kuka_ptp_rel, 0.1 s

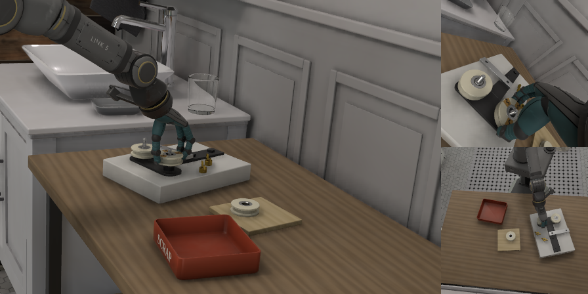R joints -23 26 9 94 -5 23 0, 515 284 924, 0 -1 -100, 84 55 0, 48, tips 13 8 105, 20 69 105, 5 69 105. Torso joints 498. Base. Camera 318 -1103 1390, 20 93 -30, 98 -19 8

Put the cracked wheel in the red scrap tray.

PTP_REL {A1 0.30, A2 -0.79, A3 0.24, A4 -0.72, A5 0.29, A6 1.51, A7 -0.32}
GRIP(33.1)
